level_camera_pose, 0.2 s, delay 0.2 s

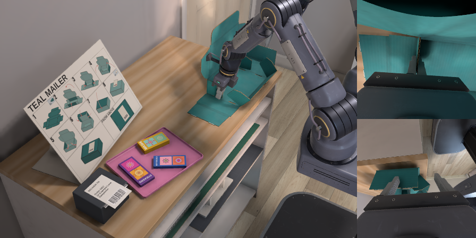R 407 962 1554, -34 83 -45, 82 2 -58, 95. L 154 1023 1343, -17 98 13, 56 -1 83, 2. Base. Camera 1040, 0 65 76, 100 0 0
R602741639466583455582502442095 L539756586483598513556499583002 B500500500

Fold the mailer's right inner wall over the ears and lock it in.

R598745623465593496559519422095 L539759586483598512556500583000
